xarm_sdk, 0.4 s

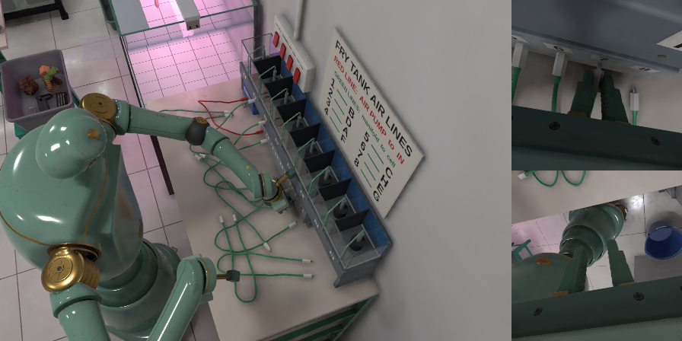R 356 -243 255, -7 26 -96, 24 -93 -27, 26. L 645 79 49, 50 16 -85, 30 -95 0, 12. Base. Camera 463 -591 1351, 5 52 -85, 100 -7 2
right.set_servo_cartesian([356.2, -242.8, 255.2, -164.6, 0.3, 14.5])
right.set_gripper_position(204)
left.set_servo_cartesian([644.6, 79.4, 48.6, -179.8, -31.4, 17.2])
left.set_gripper_position(95)
base.move(0.0, 0.0, 0.0)

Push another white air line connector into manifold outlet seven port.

right.set_servo_cartesian([356.1, -242.7, 255.3, -164.6, 0.3, 14.5])
left.set_servo_cartesian([658.2, 83.5, 48.4, -179.9, -31.3, 17.2])
left.set_gripper_position(1)
base.move(0.0, -0.1, 0.0)
